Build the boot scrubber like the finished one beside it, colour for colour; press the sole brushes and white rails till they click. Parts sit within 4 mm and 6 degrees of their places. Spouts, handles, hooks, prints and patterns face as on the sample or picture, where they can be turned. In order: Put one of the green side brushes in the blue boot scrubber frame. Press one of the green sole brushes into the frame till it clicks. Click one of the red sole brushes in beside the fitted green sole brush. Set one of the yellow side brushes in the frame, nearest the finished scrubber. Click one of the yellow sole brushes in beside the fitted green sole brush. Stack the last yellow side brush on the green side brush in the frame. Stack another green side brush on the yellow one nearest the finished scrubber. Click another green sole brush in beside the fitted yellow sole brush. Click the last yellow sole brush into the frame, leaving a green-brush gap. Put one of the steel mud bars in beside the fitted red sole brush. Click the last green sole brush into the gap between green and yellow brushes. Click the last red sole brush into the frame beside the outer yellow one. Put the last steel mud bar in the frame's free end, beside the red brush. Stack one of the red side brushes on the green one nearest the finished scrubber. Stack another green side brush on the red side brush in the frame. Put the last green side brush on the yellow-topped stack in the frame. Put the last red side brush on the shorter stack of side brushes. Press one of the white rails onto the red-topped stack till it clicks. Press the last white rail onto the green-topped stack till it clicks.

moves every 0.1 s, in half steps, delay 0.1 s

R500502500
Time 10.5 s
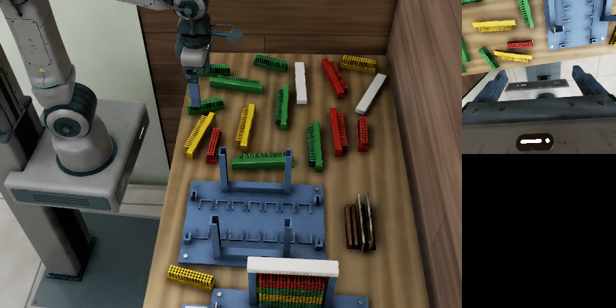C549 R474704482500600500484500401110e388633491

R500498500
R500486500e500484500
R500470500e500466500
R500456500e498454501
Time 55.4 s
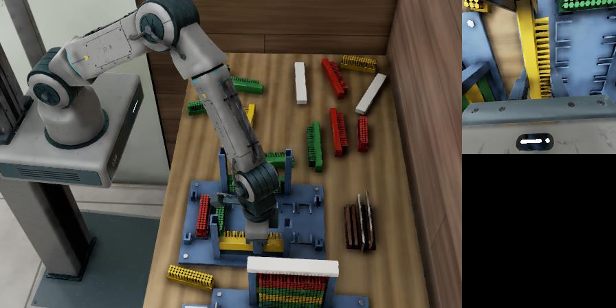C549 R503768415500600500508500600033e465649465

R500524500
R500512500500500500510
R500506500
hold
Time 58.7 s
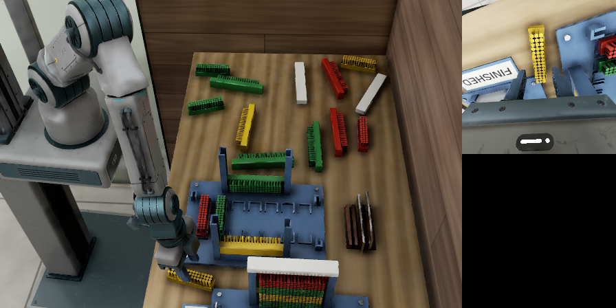C549 R465765399519598494530500596043e438634445

R497522503
R495542504
R496556502
R498554501
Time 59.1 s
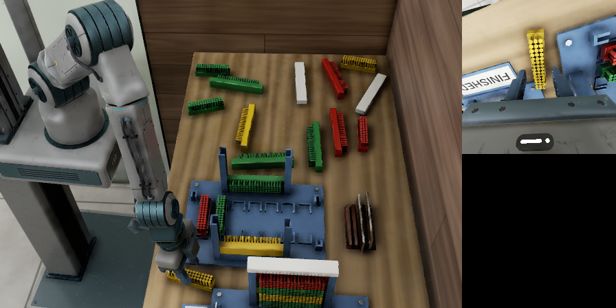C549 R464771400519598494530500595043e438636442

R500540500
R500522500
R500512500
hold
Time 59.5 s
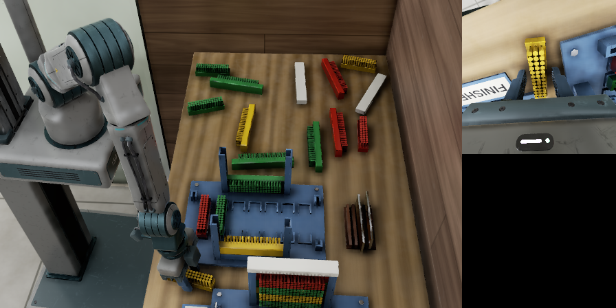C549 R464778400519598494530500596043e438641436

hold
R500502500500500500460
R500502500500500500460
R498502501500500500460
R498502501500500500490
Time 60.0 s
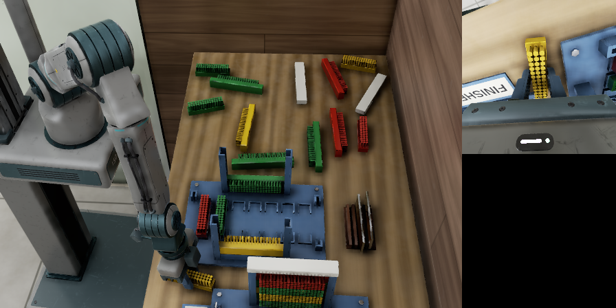C549 R464778400519598494530500596025e438641436

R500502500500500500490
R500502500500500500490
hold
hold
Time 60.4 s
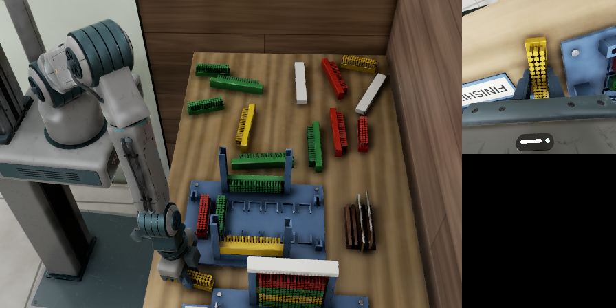C549 R464778400519598494530500596024e437641436

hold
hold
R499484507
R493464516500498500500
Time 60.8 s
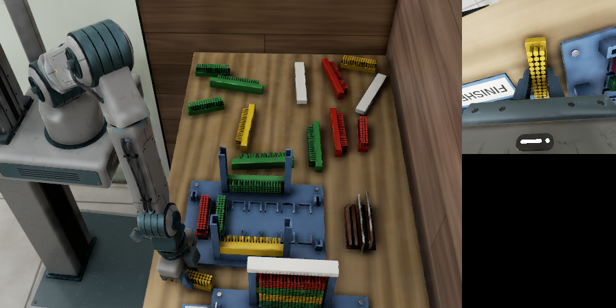C549 R464777400519598494530500596024e437641437

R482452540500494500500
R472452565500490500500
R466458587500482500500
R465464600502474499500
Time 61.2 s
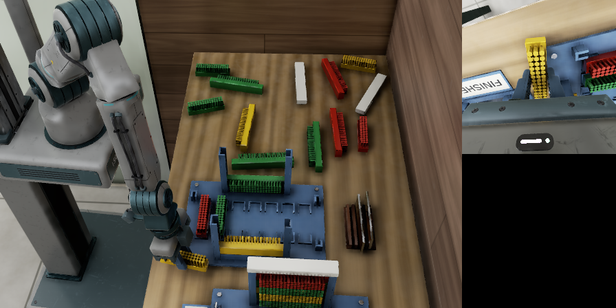C549 R459767412519598495523501597025e431630445

R475472607502462499490
R486480605500450500490
R505490593501440502490
R519494574501436502500
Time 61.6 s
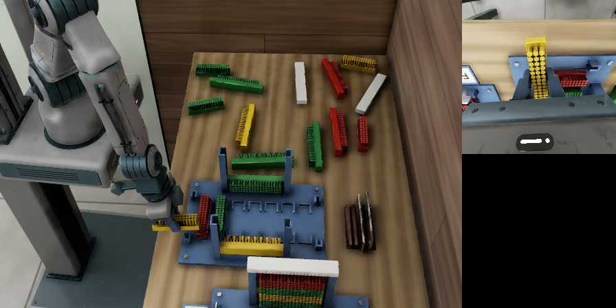C549 R456762431520598500495501600024e424623450

R533496556503434501500e517494526
R543494541502436499500
R549494525500436500500
R556494516500436500500
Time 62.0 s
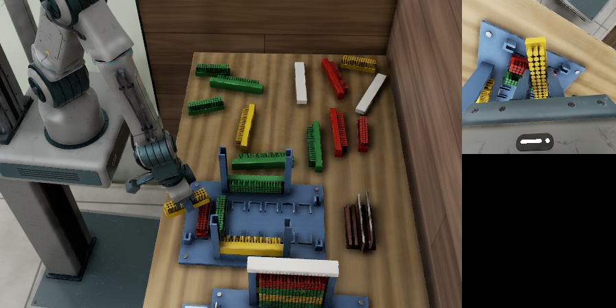C549 R465760442516598511446500584024e429622456

R559496508500434500500
R562496503500434500500
R566498497499436498500
R568500492501436497500
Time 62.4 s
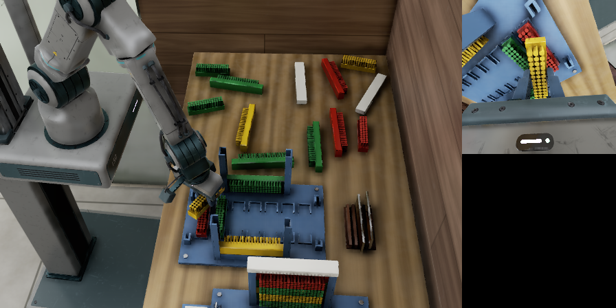C549 R477759443510598517414500550024e436626457

R568504487502438499500
R566512486500442500500
R549534489499458498500
R527552493499476498500
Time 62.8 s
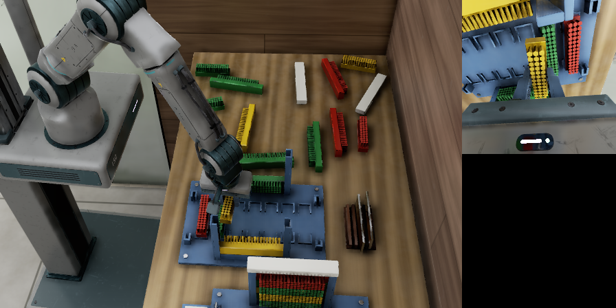C549 R490762440502598519401500513024e444634453

R511554495
R504540498500498500500
R500522500
hold
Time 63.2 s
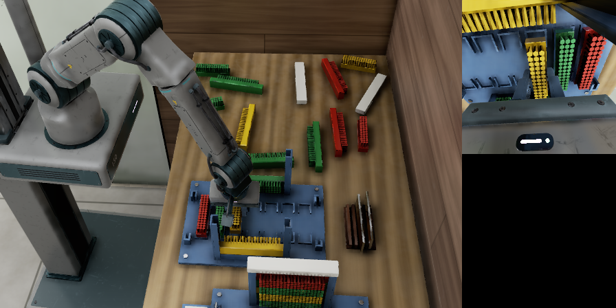C549 R492770440502598520400500509024e449639450

hold
hold
R500516500
R500528500
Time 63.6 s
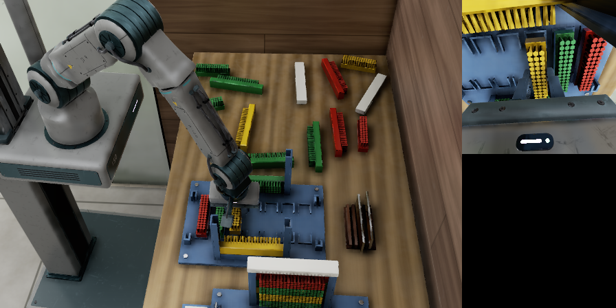C549 R491771440502598520400500509024e449640450

R500530500
R500522500
R500518500
R500518500
